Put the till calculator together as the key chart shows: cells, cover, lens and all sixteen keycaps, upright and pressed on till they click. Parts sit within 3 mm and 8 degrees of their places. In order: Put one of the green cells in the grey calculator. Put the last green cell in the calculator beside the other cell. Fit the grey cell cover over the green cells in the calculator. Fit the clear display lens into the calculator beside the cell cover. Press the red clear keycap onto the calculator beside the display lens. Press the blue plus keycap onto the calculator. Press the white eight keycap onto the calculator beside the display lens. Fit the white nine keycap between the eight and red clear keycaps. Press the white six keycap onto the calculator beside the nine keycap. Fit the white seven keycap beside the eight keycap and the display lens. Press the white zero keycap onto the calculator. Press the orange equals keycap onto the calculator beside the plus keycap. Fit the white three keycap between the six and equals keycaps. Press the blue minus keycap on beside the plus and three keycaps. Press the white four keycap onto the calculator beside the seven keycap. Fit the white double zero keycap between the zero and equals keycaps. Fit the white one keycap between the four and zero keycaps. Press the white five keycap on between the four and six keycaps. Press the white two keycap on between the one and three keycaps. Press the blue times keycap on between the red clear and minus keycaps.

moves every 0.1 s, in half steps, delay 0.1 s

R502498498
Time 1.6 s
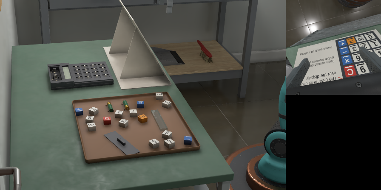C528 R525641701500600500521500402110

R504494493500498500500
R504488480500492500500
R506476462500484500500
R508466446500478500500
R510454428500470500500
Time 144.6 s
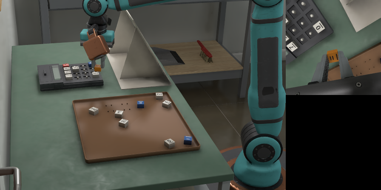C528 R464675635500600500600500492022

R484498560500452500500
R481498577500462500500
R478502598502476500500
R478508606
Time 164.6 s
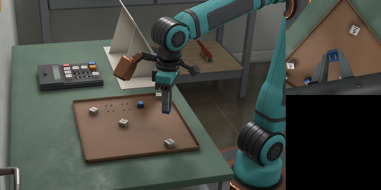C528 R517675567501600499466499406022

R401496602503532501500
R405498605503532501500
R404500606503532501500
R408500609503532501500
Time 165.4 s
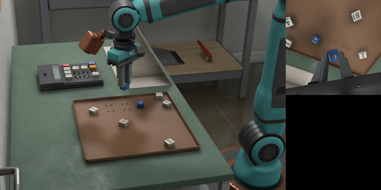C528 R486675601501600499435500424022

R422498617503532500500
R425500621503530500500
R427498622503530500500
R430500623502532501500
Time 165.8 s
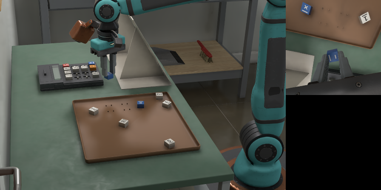C528 R472675621501600499422500438022

R432500623502532501500
R436500625502532501500
R438500626502532501500
R440500622502530501500
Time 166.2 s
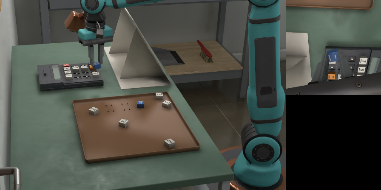C528 R460675642500600499411500454022

R444502619503528499500
R449510607503524499500
R457522593502518501500
R469534568502512501500
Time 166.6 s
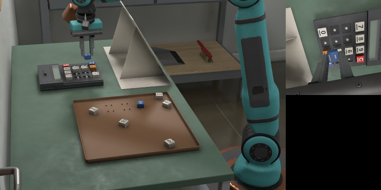C528 R450675663500600499405500470022

R481538547
R492538523502504501500
R498530510
R500518500
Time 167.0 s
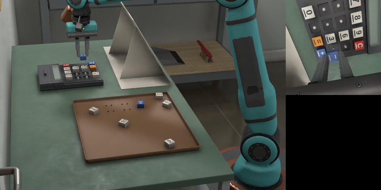C528 R446682673500600500403500475022

hold
hold
hold
hold
hold
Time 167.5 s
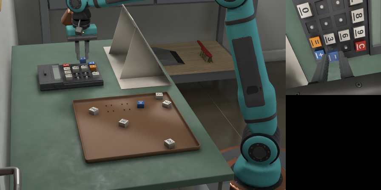C528 R445684673500600500403500476022

hold
R503496497
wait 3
R502498499
hold
R502502499
R502508499
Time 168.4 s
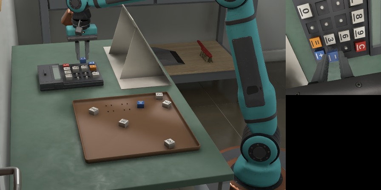C528 R446684672500600500403500476022

R502514499
R502516499
R502514499
R502510499
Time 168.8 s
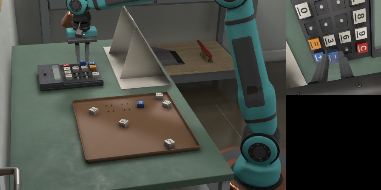C528 R446687672500600500403500476022

hold
R502502499
hold
hold
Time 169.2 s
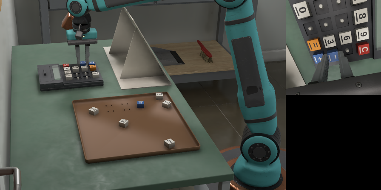C528 R446688672500600500403500476022

hold
R502496499500500500510
R502496499500500500509
hold
hold
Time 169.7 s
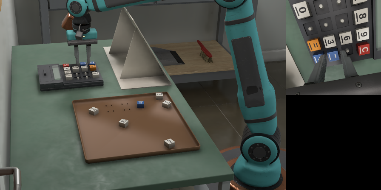C528 R446688672500600500403500476031

hold
R500492498
R500486498
R491484496
R481488493
R473496491
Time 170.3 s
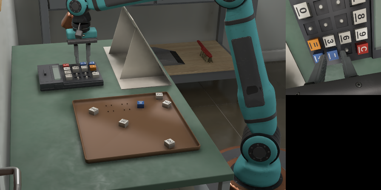C528 R445687672500600500403500476031

R475502492
R485508494
R495514497
R500520498
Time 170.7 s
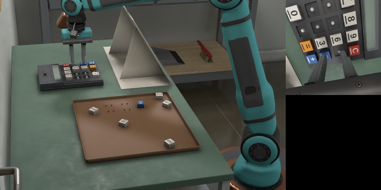C528 R441687671500600500403500476031

R502518499
R502516499
hold
hold
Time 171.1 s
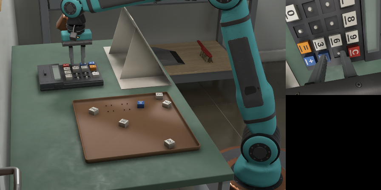C528 R441689671500600500403500475031

R503506497
R503496497
R508480492500498502500
R515464483500496502500
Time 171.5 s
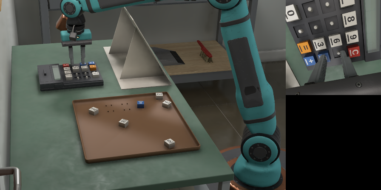C528 R441689671501600500403501475031

R521446472500494502500
R528440464499490502500
R536438452500486500500
R546438442500484500500
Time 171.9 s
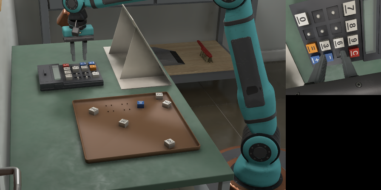C528 R444681666500600500404500471031

R554438427500480500500
R562440418500478500500
R569442406500476500500
R574448401500476500500
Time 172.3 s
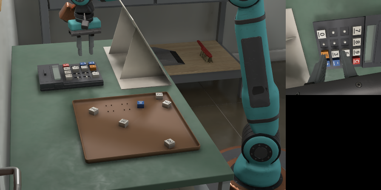C528 R452672656500600500408500462031

R578454397500474500500
R580460395500474500500
R583468395498474499500
R585476395498474499500
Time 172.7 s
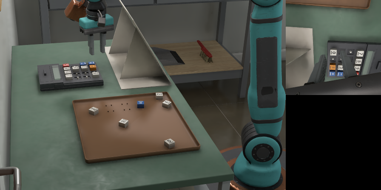C528 R464664639500600501415500448031

R589486398498472499500
R593496402498472499500
R599506407498472499500
R603516415497472500500
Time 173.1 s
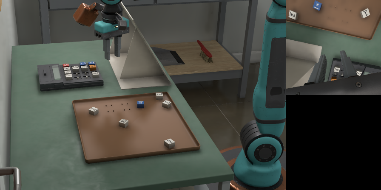C528 R481661619500600501426500433031

R608528423499474501500
R611540433499476501500
R609552445500478500500
R607560457499480498500
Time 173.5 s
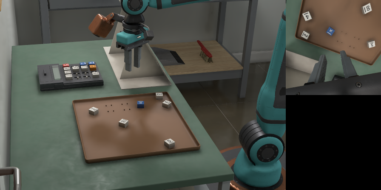C528 R497665607499600500435500424031

R597566472499484498500
R589568487
R576568501
R563564511
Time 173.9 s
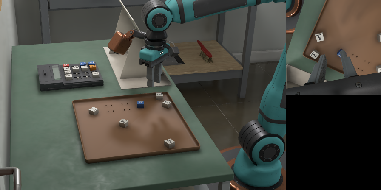C528 R514677602500600500444500417031

R546558515500502500500
R533554514
R518546509500502500500
R511540505
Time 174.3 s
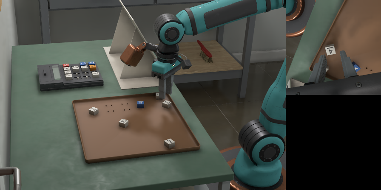C528 R523688603500600500443500418031

R503528501
R503518501
hold
R503502500
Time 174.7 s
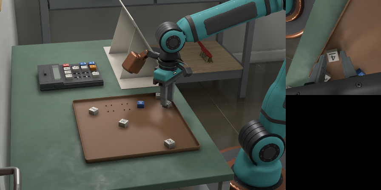C528 R524694604500600500443500418031

hold
hold
R500498500
hold
hold
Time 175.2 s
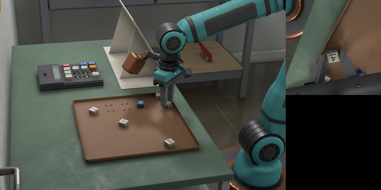C528 R524694604500600500443500418031

R501498502
hold
hold
R501498502500500500469
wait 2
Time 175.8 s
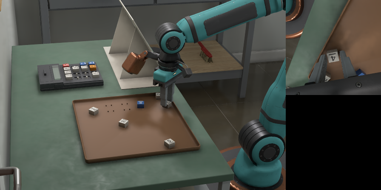C528 R524694604500600500443500418022

hold
R502492499
R503484500
R497470500
R490460500500496500500
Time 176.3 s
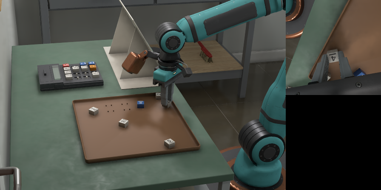C528 R524693604500600500443500418022

R475452503500492500500
R459452511500486500500
R440456521500482500500
R423464532500476500500
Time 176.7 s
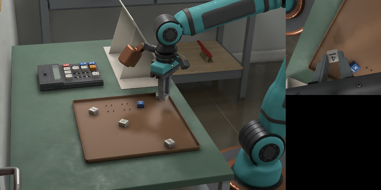C528 R520686604500600500446500416022

R409472543500470500500
R397478553500466500500
R390484561501464502500
R382488566501464502500
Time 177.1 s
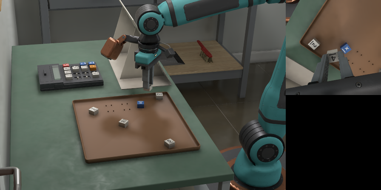C528 R505681611501600500461500408022

R381490569501462502500
R379492570501462502500
R382496572500462502500
R383500572500462502500
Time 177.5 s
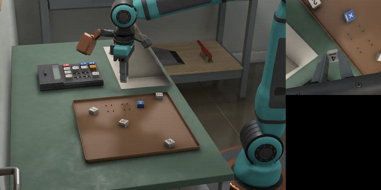C528 R485679623500600500483500402022

R386500570500462500500
R390502565500464500500
R398502560502470500500
R409500554502474502500
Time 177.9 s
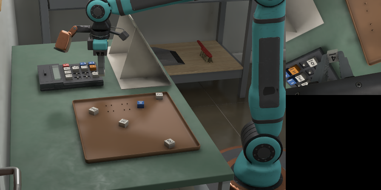C528 R462680636501600499508499400022

R419500546502478502500
R430500539500480502500
R444506529500486500500
R461514521500490500500
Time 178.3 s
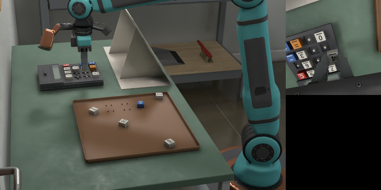C528 R448680644500600500521500402022

R479520512
R491518504
R500514502
hold
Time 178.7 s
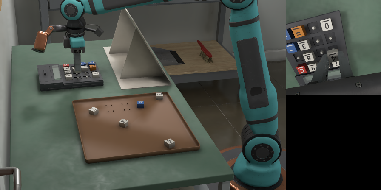C528 R444683646500600500524500403022

hold
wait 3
R503496497
hold
hold
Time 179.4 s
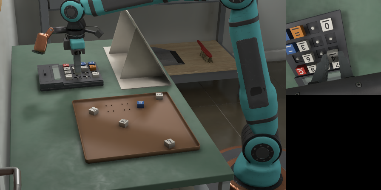C528 R444684647500600500524500403022

R503498497
hold
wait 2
R502504499
R502514499
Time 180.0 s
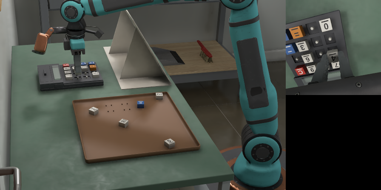C528 R444684646500600500524500403022

R502520499
R502522499
R502520499
R502520499
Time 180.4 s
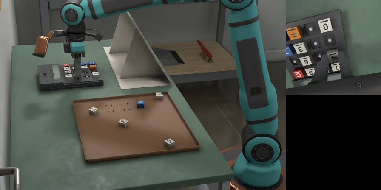C528 R444688646500600500524500403022

R502518499
R502516499
R502516499
R502514499
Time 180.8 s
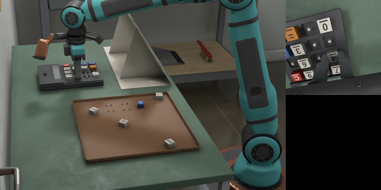C528 R444690646500600500524500403022

R502504499
R502494499
R502492499
hold
hold
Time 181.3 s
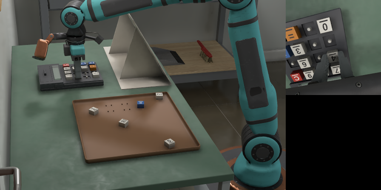C528 R444690646500600500524500403022

R502492499500498502510
R502492499500498500509
R504492499500500500500
R502498499
R502496499
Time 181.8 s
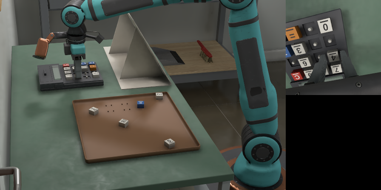C528 R444689646500600500525500403031

R502484499
R503468495
R510452484500502500500
R521440466500506500500
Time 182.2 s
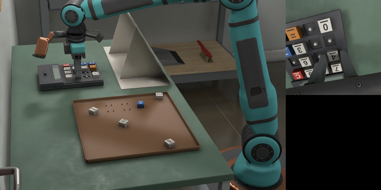C528 R444686646500600500524500403031

R538440437500516500500
R553446414500524500500
R566460393500530500500
R571474384500532500500
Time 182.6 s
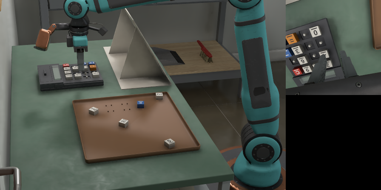C528 R450677635500600500515500401031

R573486380500534500500
R575492379500536500500
R575496380498536500500
R574498380498534500500
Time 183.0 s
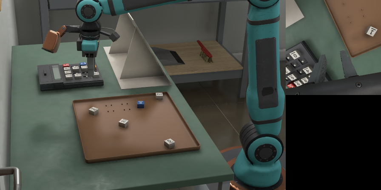C528 R463675615500600501494501400031

R574500379498534500500
R574504379500534500500
R571510383498534500500
R569522386498532500500
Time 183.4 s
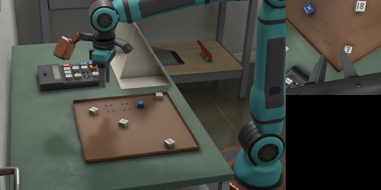C528 R474675597500600501476500403031

R563532398498530501500
R555544410499526498500
R543552431499520498500
R531558451497514499500
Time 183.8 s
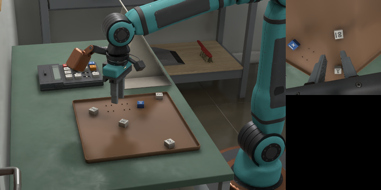C528 R485680578500600501458500409031

R518556473
R510550488498504501500
R504540498
R502528499
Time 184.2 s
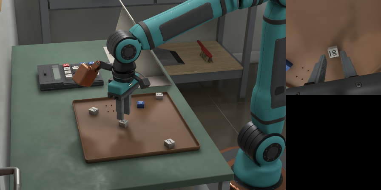C528 R489691572500600500453500412031

R500516500
hold
hold
hold
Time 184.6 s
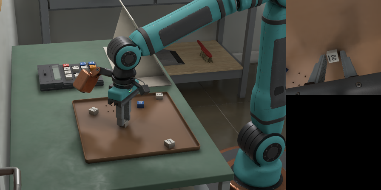C528 R488694571500600500452500412031

R503496501
hold
R502496504
hold
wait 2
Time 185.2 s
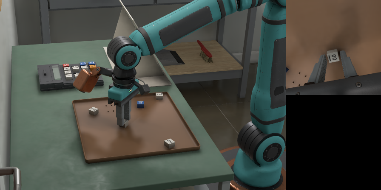C528 R488694572500600500453500412031

hold
R503498501500500500469
hold
hold
hold
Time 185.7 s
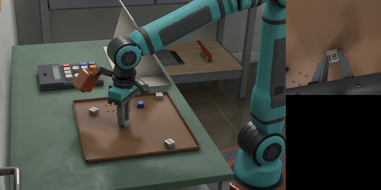C528 R489694572500600500453500412022

R501490502
R501478502
R499458507
R495440516500504500500
R487430539500510500500
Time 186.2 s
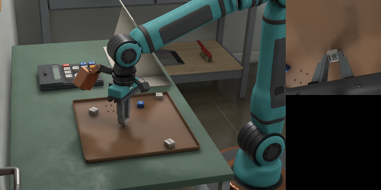C528 R488691572500600500453500412022

R477428567500520500500
R469436596500528500500
R462448614500534500500
R459464625502536499500
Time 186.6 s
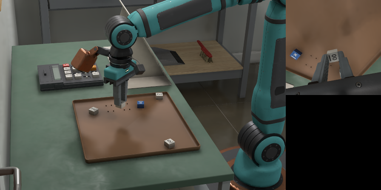C528 R484678584500600499442499419022

R456476631503536500500
R455488633503536500500
R454494635501536501500
R454498633501538501500
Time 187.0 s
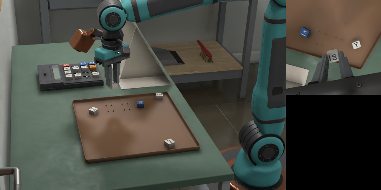C528 R476674606500600499426499433022

R454500634503538500500
R455498634503538500500
R455498633503536499500
R455500631502534501500
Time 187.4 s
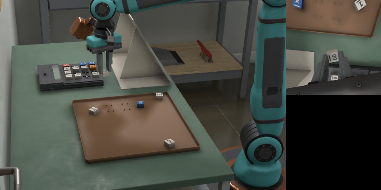C528 R468674629500600499413500451022

R458504627502534501500
R462510612502530501500
R466520596503526499500
R475530574503518499500
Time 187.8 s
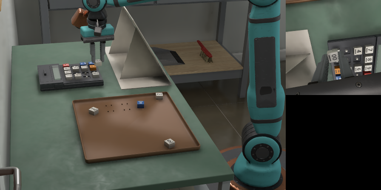C528 R461675650500600499405500469022

R483540549
R493540525
R498532510
R501518502
